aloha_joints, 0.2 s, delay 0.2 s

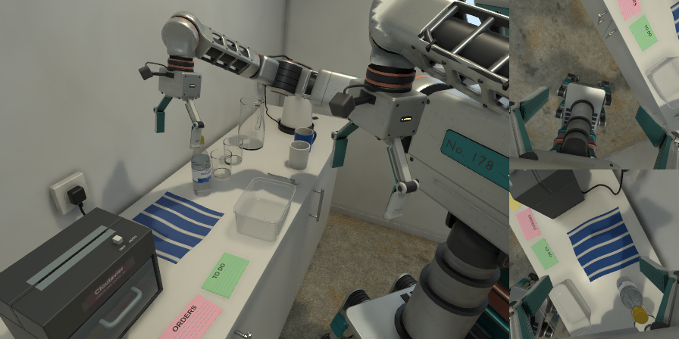R joints 101 46 -69 63 -138 129 -56, 682 -432 278, 18 16 -97, 48 -88 -6, 144. L joints 125 9 -83 91 -101 124 -136, 418 -14 349, 0 0 -100, 0 -100 0, 144. Torso joints 253. Camera 745 336 656, -30 -80 -53, -94 33 3
[2.185, 0.153, -1.457, 1.590, -1.770, 2.157, -2.374, 1.00, 1.765, 0.804, -1.209, 1.106, -2.407, 2.251, -0.978, 1.00, 0.253]

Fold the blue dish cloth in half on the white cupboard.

[2.181, 0.154, -1.458, 1.592, -1.771, 2.155, -2.372, 1.00, 1.798, 0.779, -1.260, 1.107, -2.539, 2.247, -1.164, 1.00, 0.254]
